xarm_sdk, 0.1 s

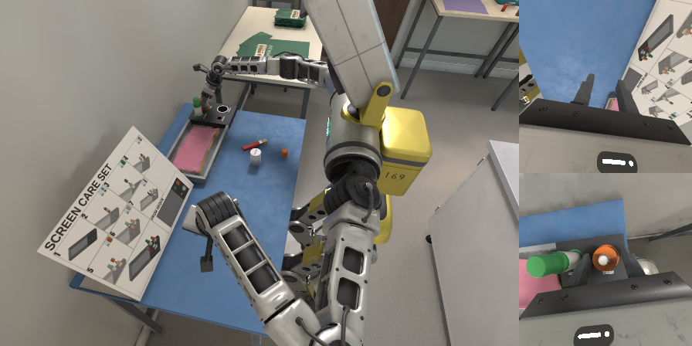R 650 -406 59, 47 4 -88, 9 -100 0, 53. L 362 297 209, 29 -20 -93, 95 0 30, 40. Base. Camera 168 583 839, 14 -62 -77, -98 -22 0
right.set_servo_cartesian([650.2, -405.7, 58.7, -180.0, -27.9, 5.4])
right.set_gripper_position(409)
left.set_servo_cartesian([361.8, 296.8, 208.7, 162.1, 11.1, 86.2])
left.set_gripper_position(307)
base.move(0.0, 0.0, 0.0)

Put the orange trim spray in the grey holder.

right.set_servo_cartesian([650.2, -405.7, 60.2, -180.0, -27.7, 5.4])
right.set_gripper_position(430)
left.set_servo_cartesian([361.7, 296.9, 208.8, 162.1, 11.1, 86.2])
